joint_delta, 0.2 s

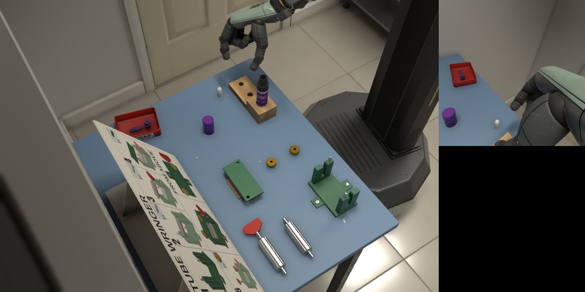R joints -16 -4 115 -27 -77 74, 566 67 138, 30 24 -92, 62 -78 0, 38, tips 20 16 149, 19 94 150, 8 53 89, -13 48 79. Torso joints 832. Base. Camera 900 868 1036, -17 -53 -83, -93 37 -4

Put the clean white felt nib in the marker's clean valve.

R487479449432567682487t500509500i500489500m500499500r500501500 B500500500
